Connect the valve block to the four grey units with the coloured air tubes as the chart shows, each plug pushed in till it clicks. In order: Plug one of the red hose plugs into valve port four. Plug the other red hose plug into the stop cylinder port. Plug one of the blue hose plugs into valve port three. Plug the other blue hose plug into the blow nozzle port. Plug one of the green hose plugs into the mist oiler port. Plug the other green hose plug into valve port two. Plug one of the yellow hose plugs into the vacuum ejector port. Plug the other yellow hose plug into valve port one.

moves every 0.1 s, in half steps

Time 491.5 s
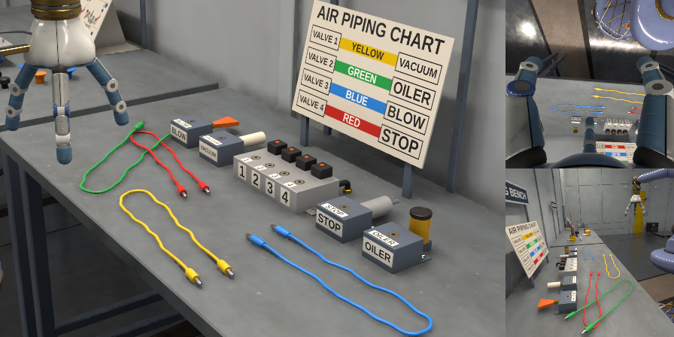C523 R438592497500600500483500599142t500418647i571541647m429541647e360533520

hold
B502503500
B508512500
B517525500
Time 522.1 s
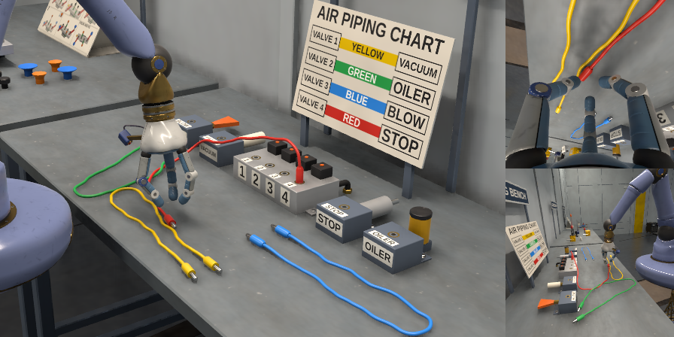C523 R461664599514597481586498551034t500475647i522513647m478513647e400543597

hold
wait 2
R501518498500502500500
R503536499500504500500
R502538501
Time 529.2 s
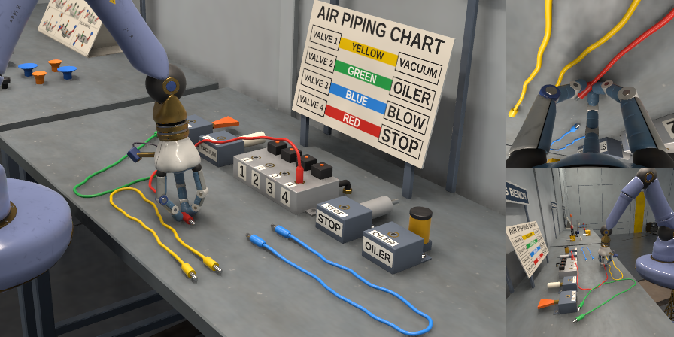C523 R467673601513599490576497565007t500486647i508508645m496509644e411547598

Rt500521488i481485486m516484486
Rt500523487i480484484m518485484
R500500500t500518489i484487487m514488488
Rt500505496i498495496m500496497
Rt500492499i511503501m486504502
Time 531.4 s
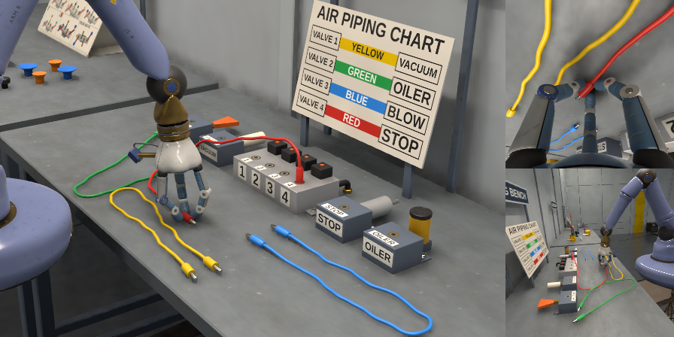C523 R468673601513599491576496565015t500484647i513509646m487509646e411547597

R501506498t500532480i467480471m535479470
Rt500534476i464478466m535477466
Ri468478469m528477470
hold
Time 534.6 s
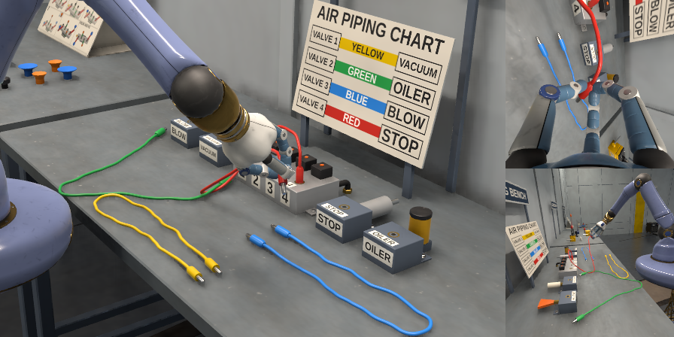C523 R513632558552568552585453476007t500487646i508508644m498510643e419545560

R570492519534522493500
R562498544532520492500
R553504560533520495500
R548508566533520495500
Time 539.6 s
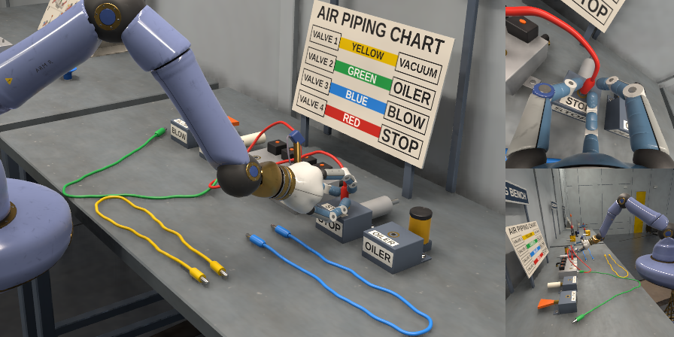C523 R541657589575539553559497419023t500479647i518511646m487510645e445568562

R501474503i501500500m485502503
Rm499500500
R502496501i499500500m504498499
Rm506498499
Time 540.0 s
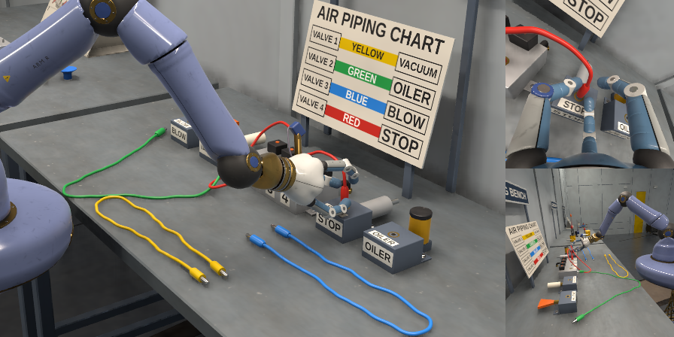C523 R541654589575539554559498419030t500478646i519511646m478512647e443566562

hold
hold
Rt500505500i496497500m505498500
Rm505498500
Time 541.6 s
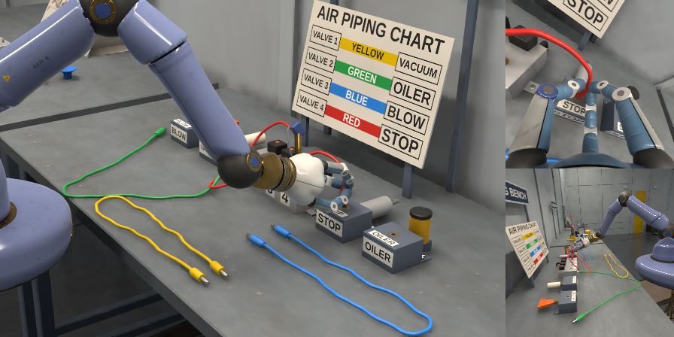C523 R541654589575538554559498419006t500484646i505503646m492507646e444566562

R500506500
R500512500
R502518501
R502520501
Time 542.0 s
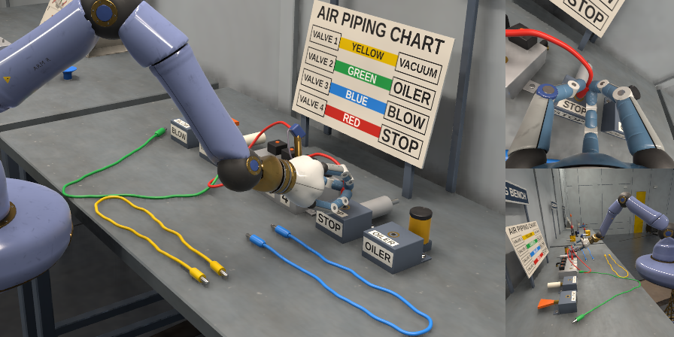C523 R541655589575537554559497419006t500484646i507503646m494507645e444567562

R501526503
R503526503
hold
Rt500506498i490495495m502493498
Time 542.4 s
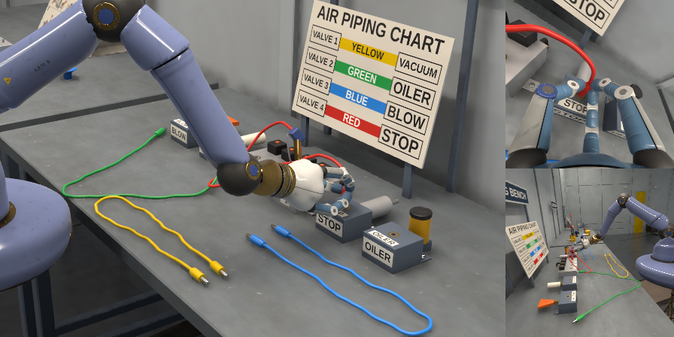C523 R541656589576537554559498419008t500484646i510504647m497508644e445569562

R503516503t500507497i488494494m502493497
Rt500508497i486494493m503492497
R503518503t500509496i485493492m504492496
R503524503t500510496i484493491m505491495
R502526505t500511495i483492490m506491494
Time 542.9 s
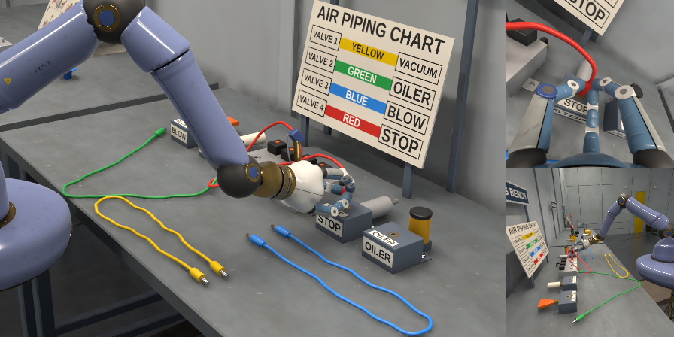C523 R541657589576537554559497419008t500484646i511505647m499507643e446569562

Rt500512495i481491490m506490494
Rt500513494i481489488m506490494
R502512505t500513494i480487487m507489493
Rt500514493i479486486m508488492
Rt500514494m510490492
R503508503t500507497i489493494m504494496
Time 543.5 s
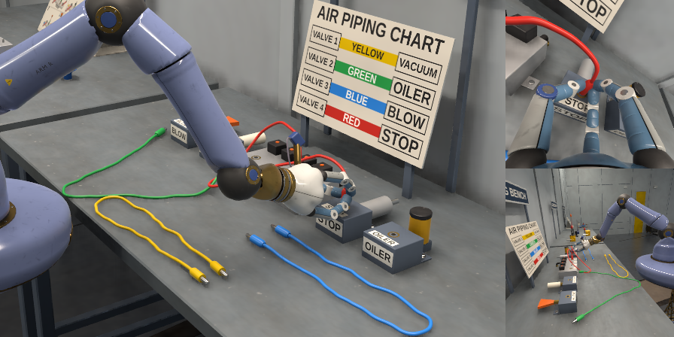C523 R541658589576537554559497419008t500484646i510507648m499508643e446570562

R499500502t500499500i500500501m499500500
R500496500i501500500
R502496501t500498500i502500500m498501500
R503488503t500498500i502500499m498501500
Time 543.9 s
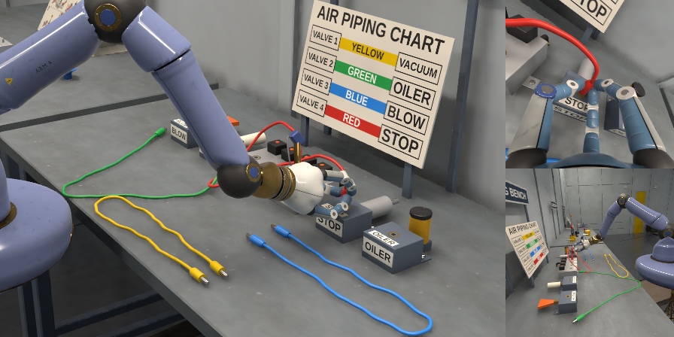C523 R541658589575538554559498419011t500482646i512509648m497508643e445569562

R503476503t500497500i503501499m497502500
R501478503t500493500i508504499m488504502
R502490501t500495500i506503499m486503502
Rt500498500m489501502
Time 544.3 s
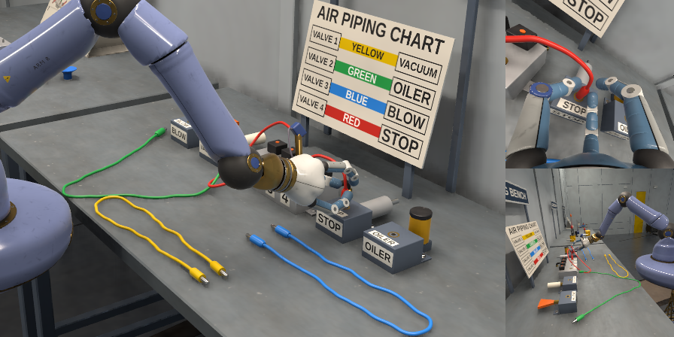C523 R542654589575538554559498419024t500476646i517511647m488511645e444567562

Rt500502501
Rt500500501i500499500m497499501
Rt500504500i496497500m502497501
Rt500506500
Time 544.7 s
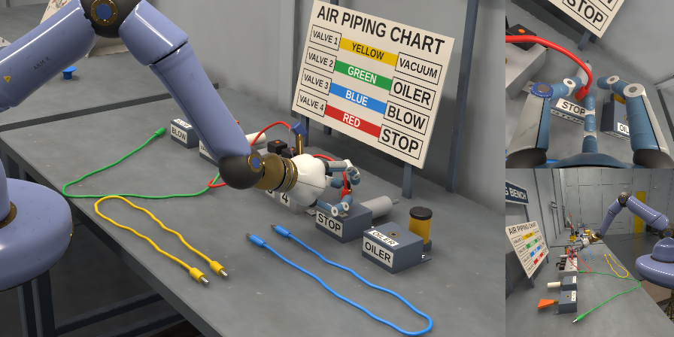C523 R542654589575538554559498419026t500477647i518510647m482510646e444567562

Ri495497500m504498500
Rt500505500i495497500m505497500
Rt500505500i495497500
Rt500505500i495497500m504497500
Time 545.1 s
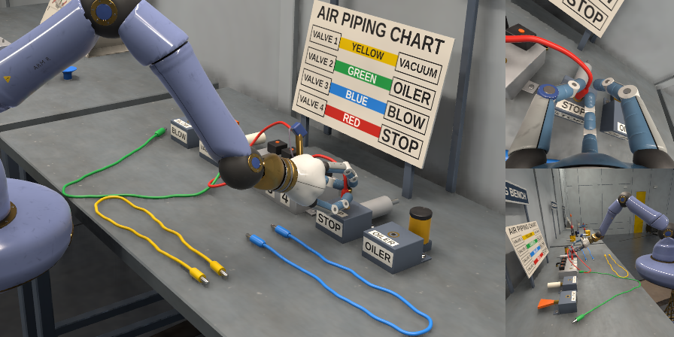C523 R542654589575538554559498419014t500484647i512507647m486508647e444567562

Rt500501500i495497500m500500499
Rt500500499i495497499
R500500500i495497499
Ri495497499
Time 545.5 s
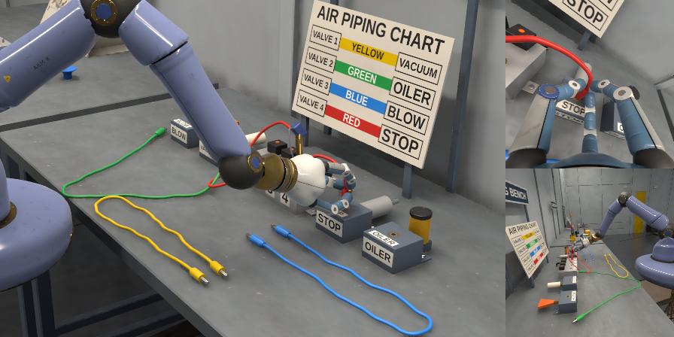C523 R542654589575538554559498419011t500484647i507504647m486509647e444567562

Ri495497500
Ri495497499
Ri494496499
Rt500515493i482489487m516490491
Rt500527484i469482470m530482477
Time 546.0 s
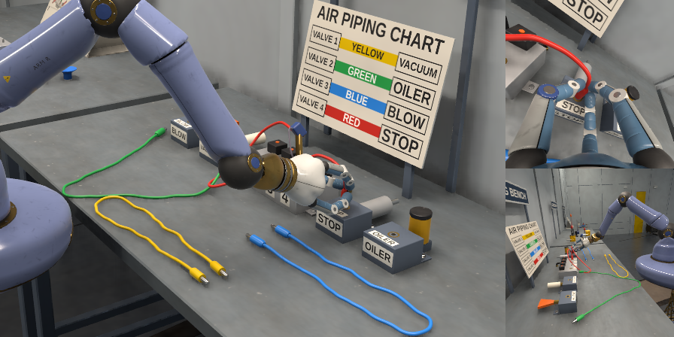C523 R542654589575538554559498419006t500485647i504502648m489507645e444567562

R499504502t500533477i463478457m535479467
R500508500i462478457m529481471
R500512500t500532477
R502518501
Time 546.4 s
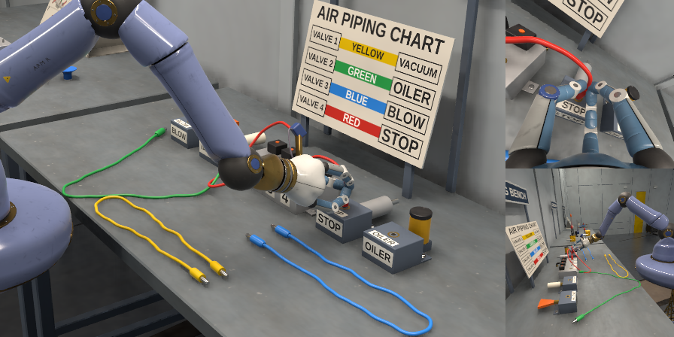C523 R542654589575538554559497419000t500486646i504502647m496505642e444567562

R502524501
R501526503
R501524503
hold
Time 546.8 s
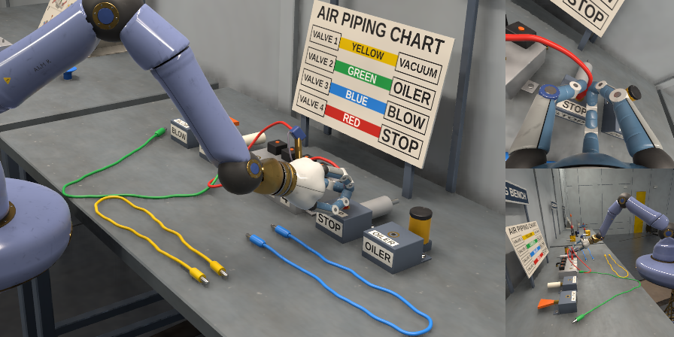C523 R542655589576537554559497419001t500487646i504503647m497506642e445569562

hold
R500508500
R498498499
R498496499
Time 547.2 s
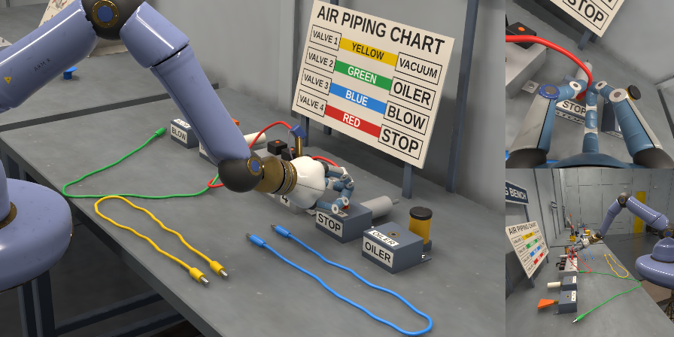C523 R542655589575538554559498419000t500486646i504502647m496505642e444568562

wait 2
Rt500529480i466480463m524483476
Rt500514491i484490483m509492491
Rt500495499i509505497m489503502
Rt500488501i518510500m482508505
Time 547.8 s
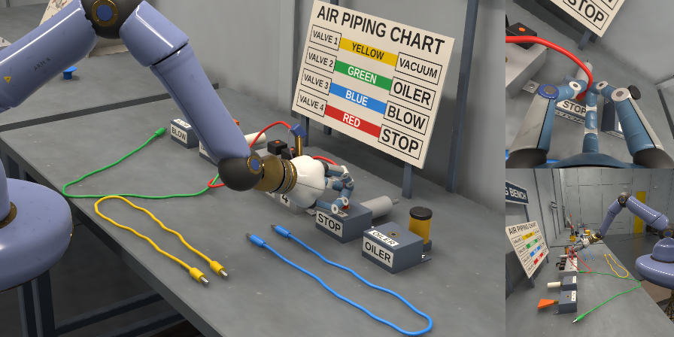C523 R542655589575538554559498419003t500486645i505504645m495506641e444567562

Rt500486502i521510501
Ri515508502m486505504
Rt500497500i505503500m495502501
hold
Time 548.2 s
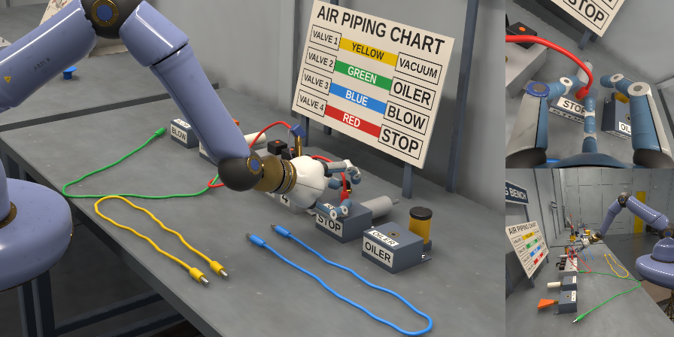C523 R541655589575538554559498419037t500473646i523513646m478513646e444567562

Rt500501500i499499500
hold
R496498498
R490496493
R482492486
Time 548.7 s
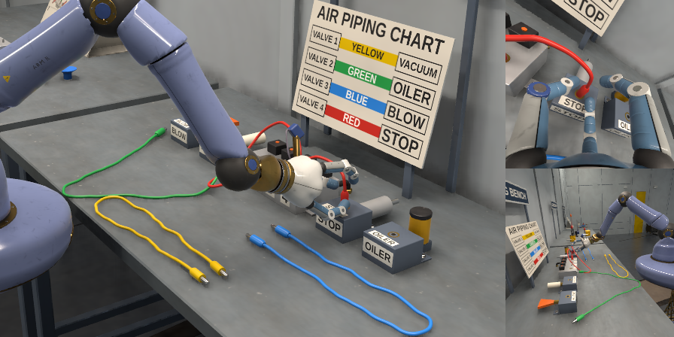C523 R540654588575538554559498419036t500474646i523513646m478513646e444567562

R472484479
R465470476498500506500
R463450475488500517500
R466434477482498527500
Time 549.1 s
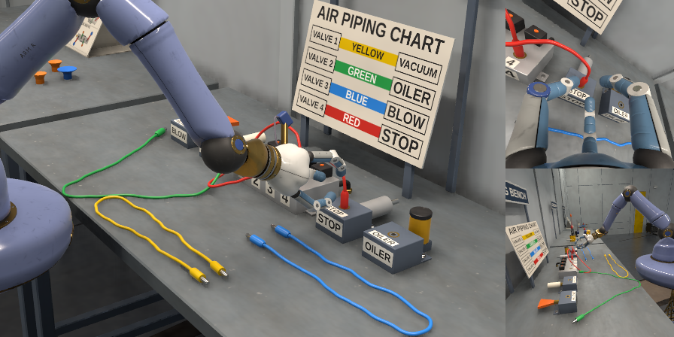C523 R533647583572546551559498419036t500474646i523513646m478513646e437559561

R471424481478498530500
R479420482478500530500
R482418486478500530500
R484418487478500530500
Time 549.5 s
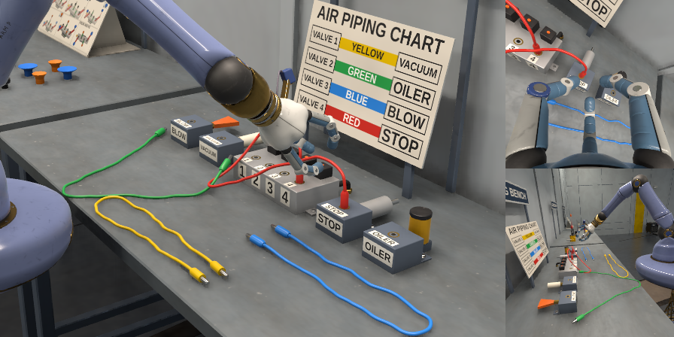C523 R527631580560567543560498420036t500474646i523512646m478513646e423547565

R486420487478500532500
R490438489481500524500
R496468494490502513500
hold
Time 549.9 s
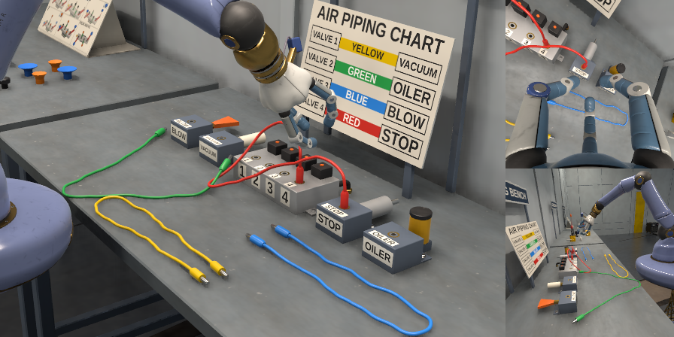C523 R525621577550579536559499420036t500474646i523512646m478513646e418545570

R501500498499500502500
hold
hold
B501497500
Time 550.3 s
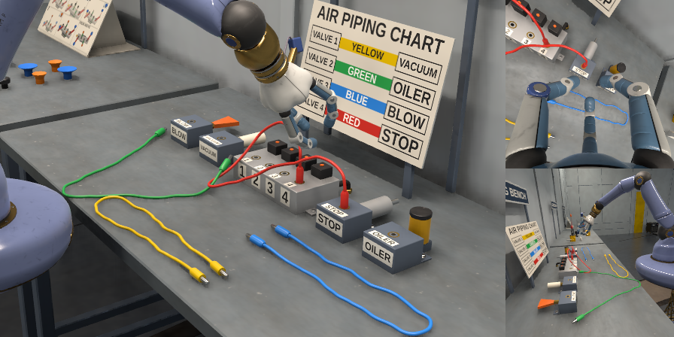C523 R525621577550579536560499420036t500474646i523512646m478513646e419545570

B504487500
B507472500
B510459500
B512449500
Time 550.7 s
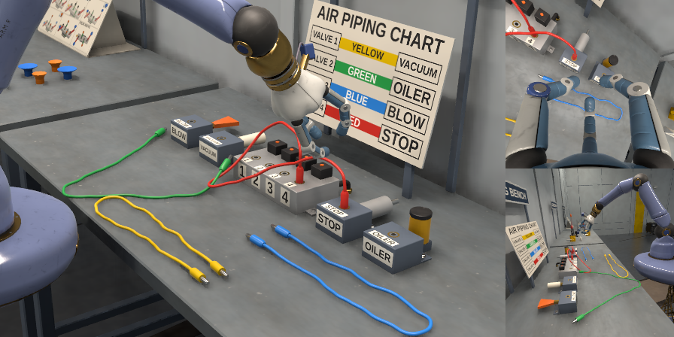C523 R531621565550579535560498420036t500474646i523512646m478513646e423545560

B513443500
B514442501
B513445501
B512452500
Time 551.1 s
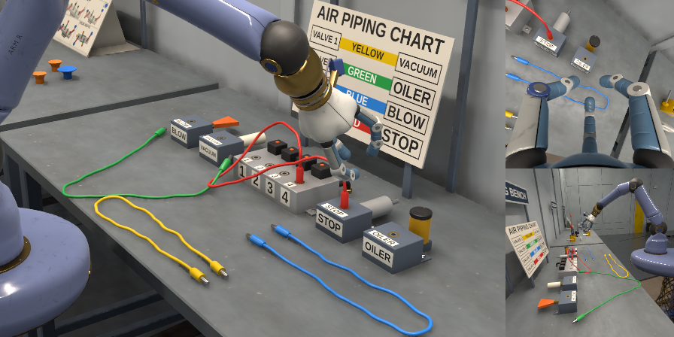C523 R540621543549579536560499420036t500474646i523512646m478513646e433545538

B509463500
B505478500
hold
hold
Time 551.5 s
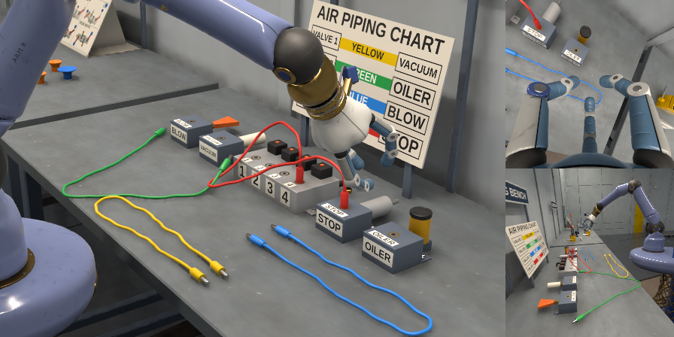C523 R543621536550579536560499420036t500474646i523512646m478513646e437545528

hold
hold
hold
hold
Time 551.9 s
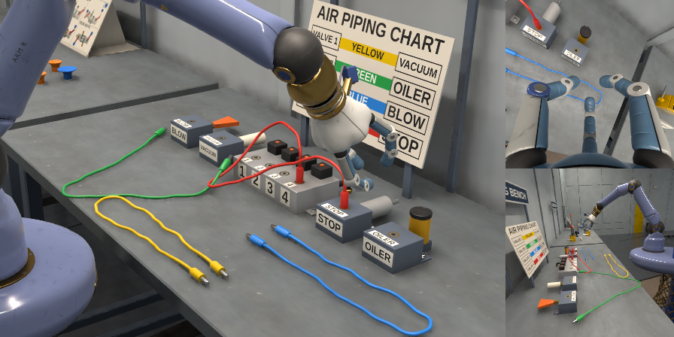C523 R544621536550579536560499420036t500474646i523512646m478513646e437545528

hold
hold
R483502530493510510500
R467506562488520519500
R457506579486526522500
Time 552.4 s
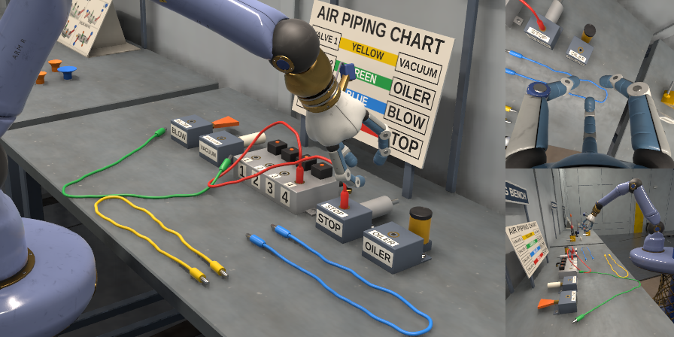C523 R540622541547584529554499416036t500474646i523512646m478513646e434544533

R457506579490530524500
R458506576491532525500
R458508576494532524500
R459510574496532524500
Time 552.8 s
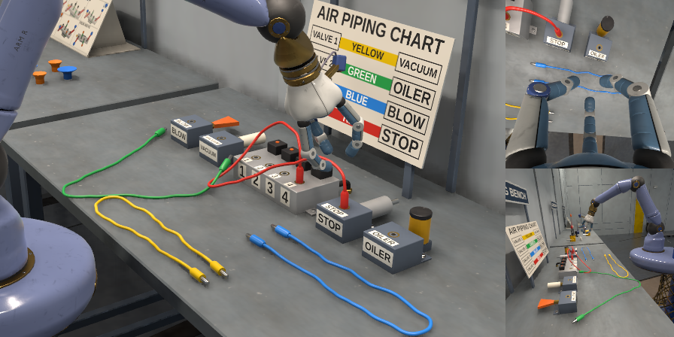C523 R531624557536592515534501406036t500474646i523512646m478513646e430543544

R463510571499532523500
R465516565501534522500
R468524558502534520500
R472534549502534520500
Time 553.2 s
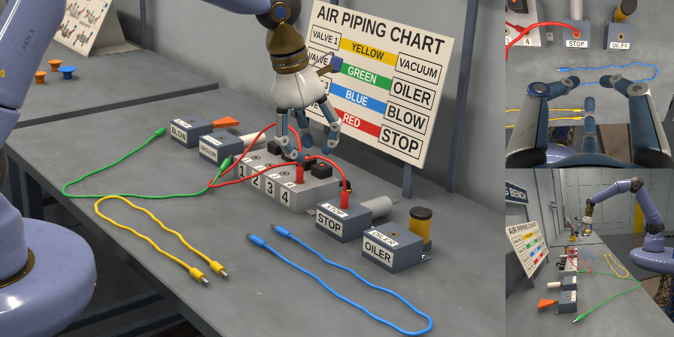C523 R523627571524597507510505401036t500474646i523512646m478513646e430547553

R477542542505534519500
R483548534505534518500
R487552525505534518500
R491554516506534520500
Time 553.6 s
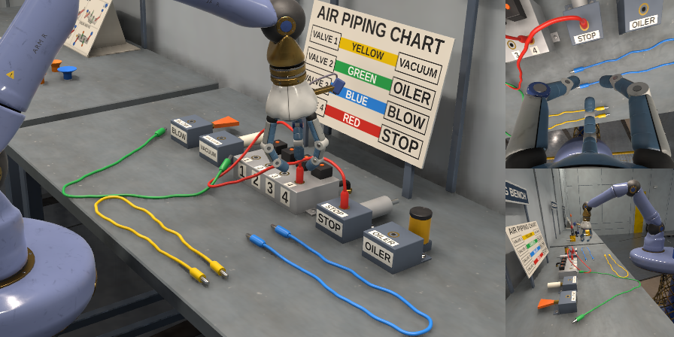C523 R519637578512599506484508402036t500474646i523512646m478513646e434552560

R496552509507534518500
R498552506505534518500
R498550506505534518500
R498548504505534518500
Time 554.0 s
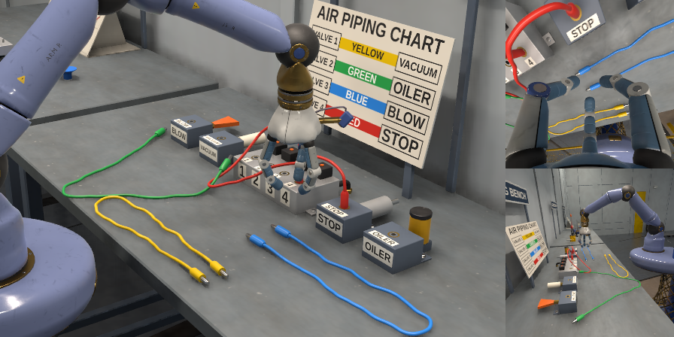C523 R517648580500600508459508409036t500474646i523512646m478513646e441559563

R499546502505536518500
R498546504503536519500
R498544504503534519500
R498542504503534519500
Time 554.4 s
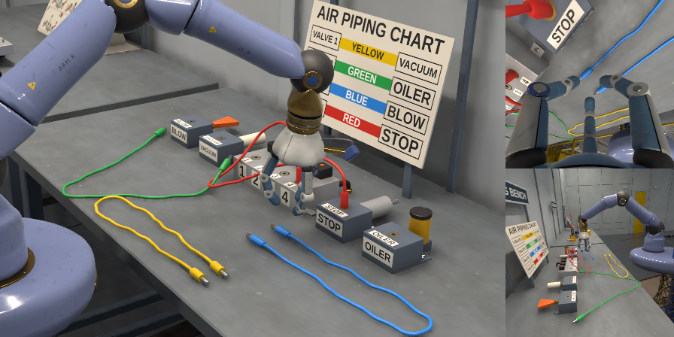C523 R517658581489599512436502423036t500474646i523512646m478513646e448567565

R499538502504532517500
R499524502502520512500
R500508500
hold
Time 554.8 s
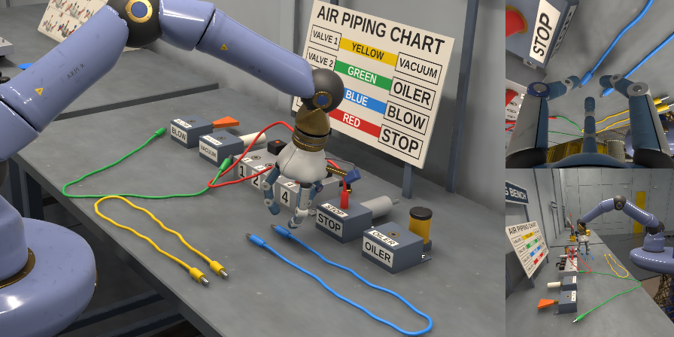C523 R517663582483597515425497434036t500474646i523512646m478513646e452571565

hold
hold
hold
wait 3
R488524503
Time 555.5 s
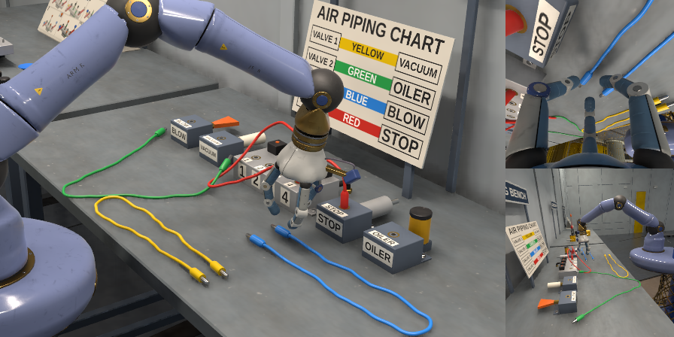C523 R516664581483597515425497434036t500474646i523512646m478513646e452571565

R478546506
R482548505
R493536501
R498520499
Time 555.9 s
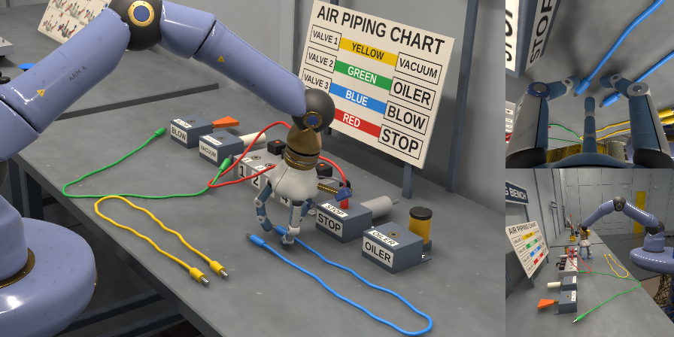C523 R513673582483597515425497434035t500474646i522512646m478513646e453573567

Re499506508
R499504502i501501501
hold
Rt500502500i500500501m502499500
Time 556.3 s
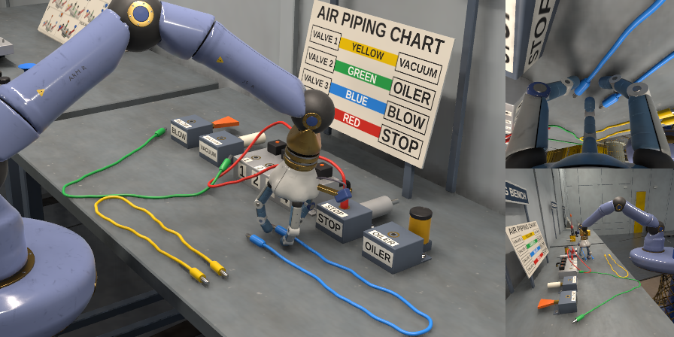C523 R514673582483597515425497434034t500474646i521512645m478513646e452574568

R498500504t500505500i498499501m504498500
R498498504502498501500
R499500502t500505500i498499501m504498500
R500502500t500505500i497498501m504497500
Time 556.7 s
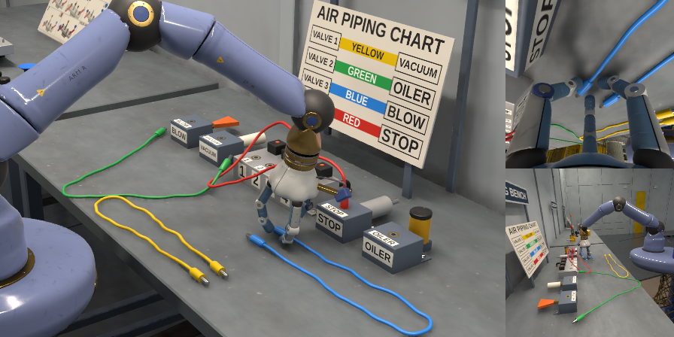C523 R513673582483597515426498433026t500480647i518511646m482511647e452574568

R500506500t500505500i497498501m504497500
Rt500505500i497498501m504497500
R499506502t500505500i497498501m504498500
R499506502t500499500i497498501m500500499
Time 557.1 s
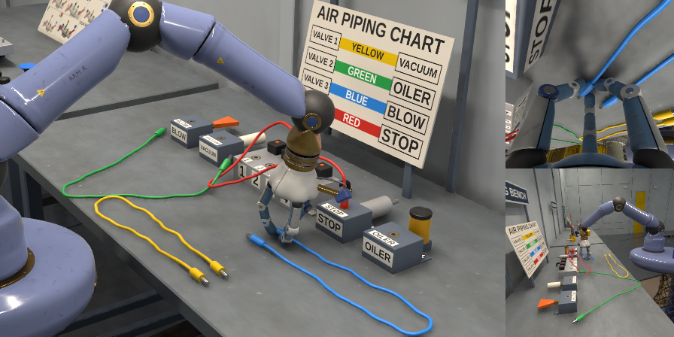C523 R513673582483597515426498433017t500484647i513509646m485509647e453574568

R499506502500500500500t500512494i487492493m516491491
R499508502t500524485i474484480m529483478
Rt500534477i465479466m537478466
Ri468478469m530478470
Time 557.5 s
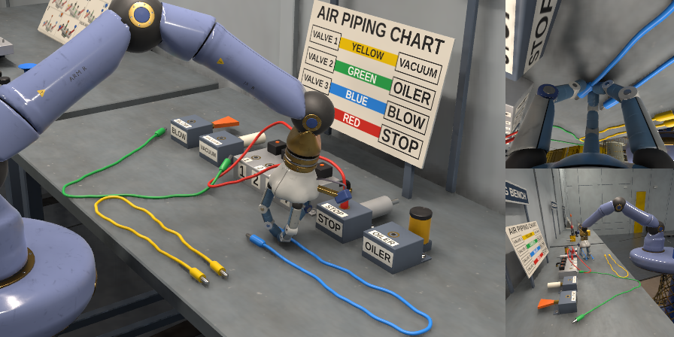C523 R514674583483597515426498433007t500486645i508508644m497509642e453574568

Rm526478472
R498502499
R498492499
R498478499
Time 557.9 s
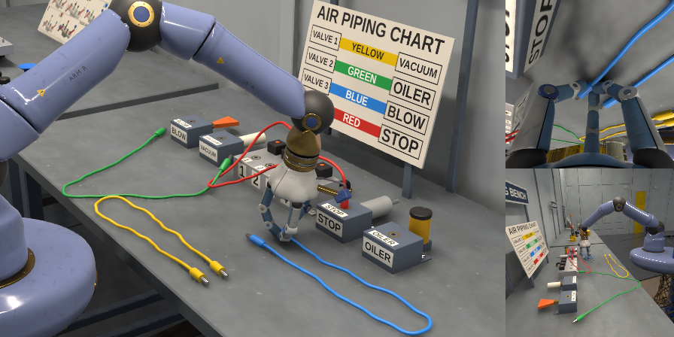C523 R513673583483597515426498433007t500486645i508508644m498509642e452574568

R500456500t500529481i471480473m523479476
R500444500t500524485i477483480m518482482
R500458500t500523487i478484482m516483484
hold
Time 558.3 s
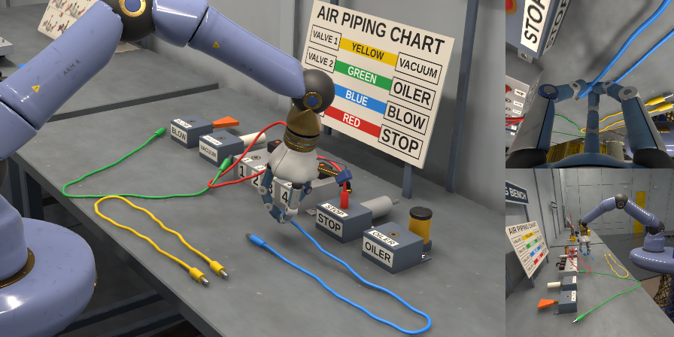C523 R513664583483597515426498433007t500486646i508508644m498509642e450570567

hold
hold
R493482501503490488500
R487466505504480476500
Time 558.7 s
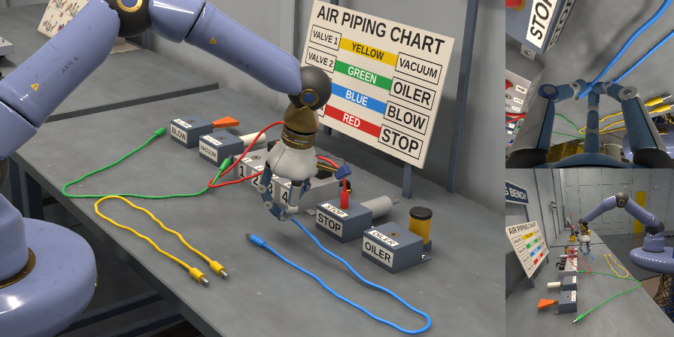C523 R513662583488598516429503430007t500486646i508508644m498509642e448567566

R482458505503476469500t500525485i476483480m518482482
R484460506503474469500t500524486i478484482m517483484
R485458509503474469500
R483458510503476469500
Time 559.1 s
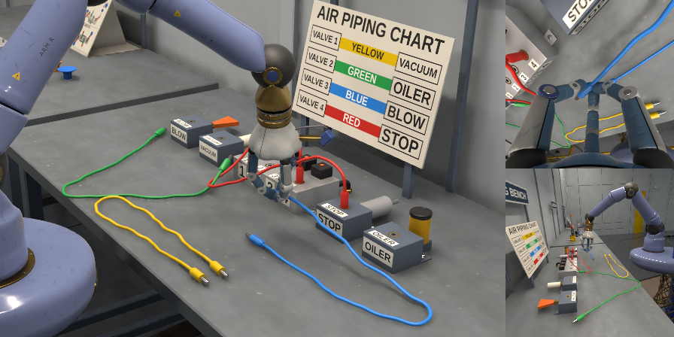C523 R510653585508598518446520418007t500486646i508508644m498509642e436555563

R481460514501476468500
R481462518500476470500
R480464522498476469500
R478468525498476469500
